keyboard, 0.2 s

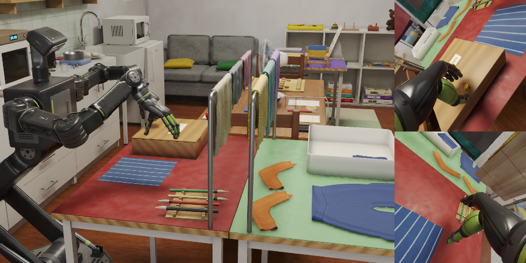R -135 550 1720, 0 100 0, 97 0 -23, 96, tips 15 -12 123, 21 106 124, 4 106 125, -13 107 122, -28 104 102. L -230 619 2183, 1 100 1, -79 0 61, 50, tips 15 -15 124, 21 -79 125, 4 -80 125, -12 -81 122, -28 -83 109. Base. Camera 1527, 0 30 95, 100 1 0

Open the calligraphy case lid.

L> d1 f12 x12 thumb 1 -7 -1 index 0 4 0 middle 0 4 0 ring 0 2 0 little 0 1 0
